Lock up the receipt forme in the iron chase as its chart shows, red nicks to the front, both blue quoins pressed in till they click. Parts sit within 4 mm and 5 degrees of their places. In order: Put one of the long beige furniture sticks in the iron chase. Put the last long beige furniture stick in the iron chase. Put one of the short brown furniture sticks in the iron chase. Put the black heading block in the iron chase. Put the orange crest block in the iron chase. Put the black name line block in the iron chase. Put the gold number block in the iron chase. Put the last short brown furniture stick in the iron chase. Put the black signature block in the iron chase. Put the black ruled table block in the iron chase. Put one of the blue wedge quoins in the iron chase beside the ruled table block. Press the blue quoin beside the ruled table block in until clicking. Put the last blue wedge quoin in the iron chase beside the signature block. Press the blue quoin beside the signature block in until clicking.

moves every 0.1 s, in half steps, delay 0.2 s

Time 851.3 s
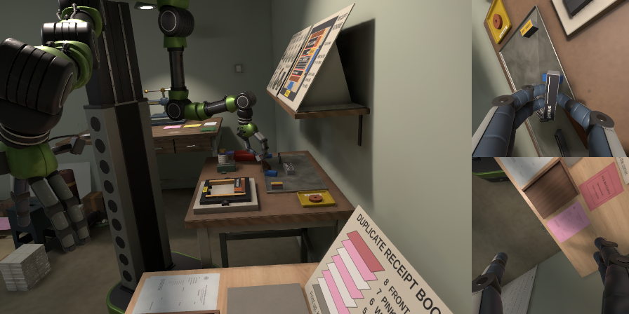C517 R423562355500600500587500450126t500425646i512574647m488574647e412491427 L518600563542586470439551560012t500516645i512486646m488486646e430551611

L442490436538590486500
L442490436538590488500
L444490436537590491500
L444488434537592492500
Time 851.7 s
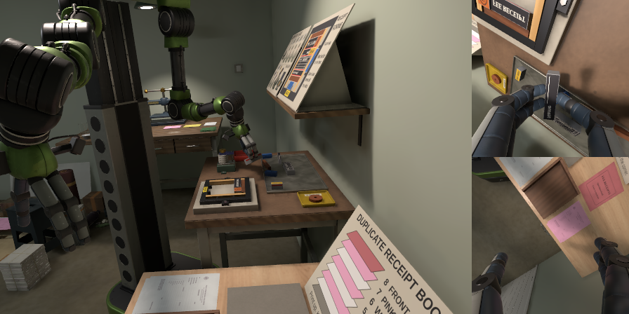C517 R423562355500600500587500450126t500425646i512574647m488574647e412491427 L508598551533590471487535593012t500516645i512486646m488486646e432551614

L444488434534594494500
L444488434532594496500
L444492436531594499500
L447494437528594502500
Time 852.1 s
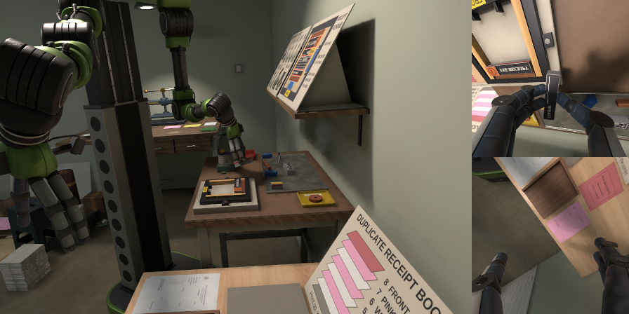C517 R423562355500600500587500450126t500425646i512574647m488574647e412491427 L498597539521595476542514590012t500516645i512486646m488486646e436552612

L449500438526596504500
L452508442525596505500
L458518446523592507500
L465528456521584508500
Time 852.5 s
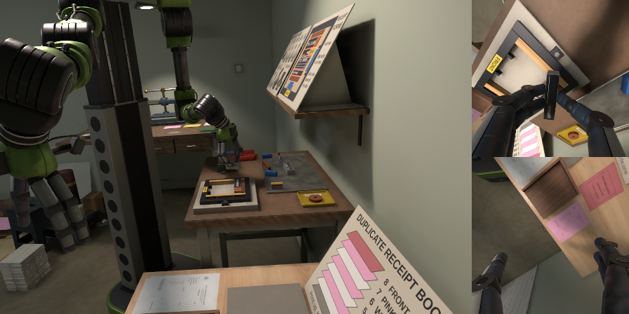C517 R423562355500600500587500450126t500425646i512574647m488574647e412491427 L488597528507599484586502552012t500516645i512486646m488486646e439552608

L477534465519572509500
L485536478516556510500
L491528486511538507500
L496514495506520505500
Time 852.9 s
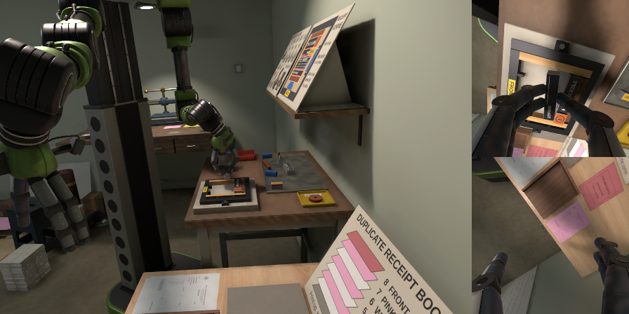C517 R423562355500600500587500450126t500425646i512574647m488574647e412491427 L483603521497600497600503508012t500516645i512486646m488486646e440552603

L498504501
hold
hold
hold
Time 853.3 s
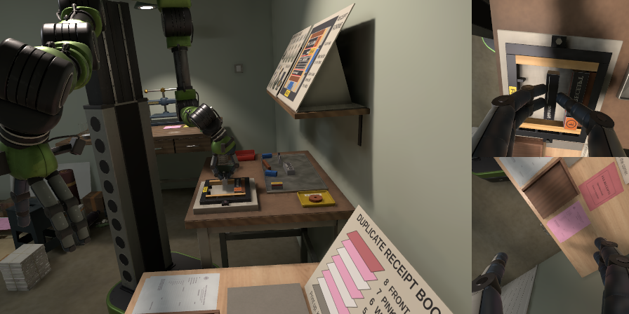C517 R423562355500600500587500450126t500425646i512574647m488574647e412491427 L483606520495600500600505499012t500516645i512486646m488486646e441552602

hold
hold
L499496504
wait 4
R497492505e501488497 L499498503e501494497
R497482505e501480497 Le501484497
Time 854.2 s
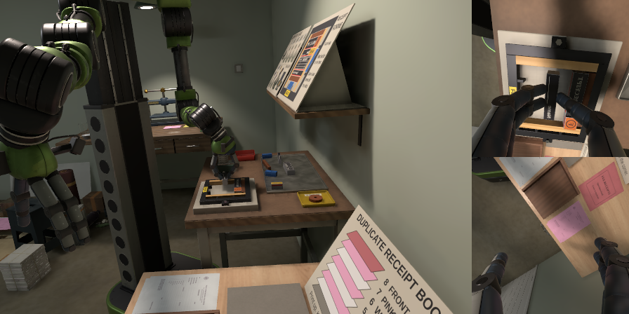C517 R423562355500600500587500450126t500425646i512574647m488574647e412491427 L483605520495600500600505499012t500516645i512486646m488486646e440552602

R497472505e501470497 Le501476497
R498470507e502468499 Le501472497
R498474507e502472499 L499496503
Re502482499
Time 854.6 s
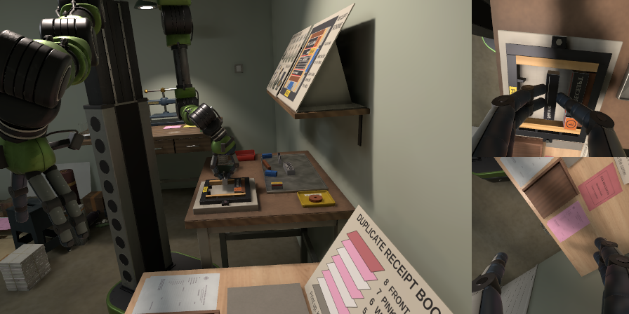C517 R423558355500600500587500450126t500425646i512574647m488574647e412487427 L483605520495600500600505499012t500516645i512486646m488486646e440549602

hold
L501498502
hold
hold
R498496507
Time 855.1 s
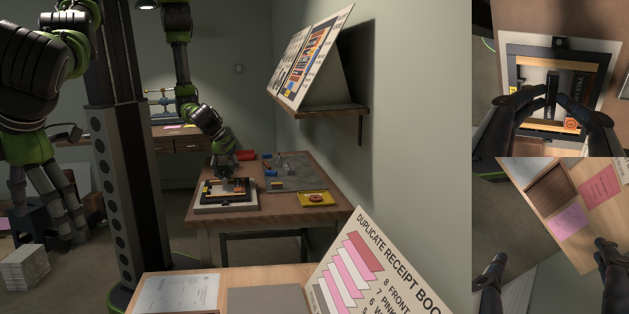C517 R423557355500600500587500450126t500425646i512574647m488574647e412485427 L483605520495600500600505499012t500516645i512486646m488486646e440547602

L499500503
L499512503
L499524503501500502500
L499530503
L499528503
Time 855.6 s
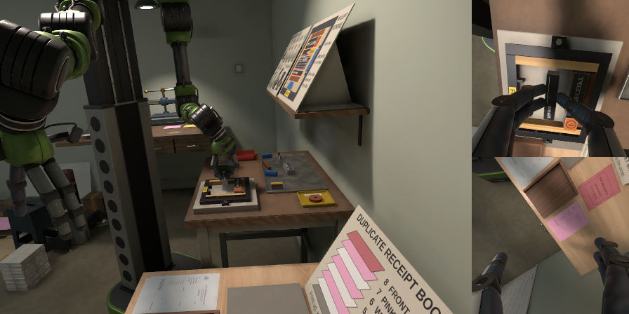C517 R423557355500600500587500450126t500425646i512574647m488574647e412486427 L483607520495600500600505499012t500516645i512486646m488486646e441547602

L499520503
L499512503t500488496i500511496
hold
L501500502
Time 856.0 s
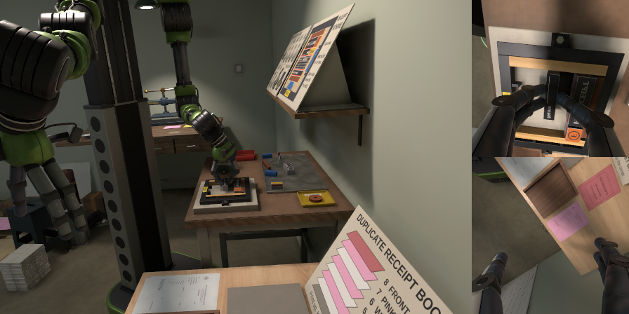C517 R423557355500600500587500450126t500425646i512574647m488574647e412486427 L483612520494600500600506500012t500516645i512486646m488486646e441547602

hold
hold
L499498503
L499500503t500491497i500508497m500507497
L499498503t500498499i500502499m500502499
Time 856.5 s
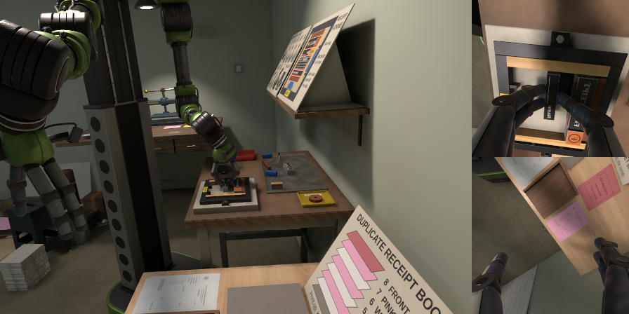C517 R423557355500600500587500450126t500425646i512574647m488574647e412486427 L483613520494600500600506500012t500516645i512487646m488487646e441547602

Lt500501500i500499500m500499500
Lt500502500i500498500m500498500
Lt500503500i500497500m500497500
Lt500502500
hold
Li500498500m500498500
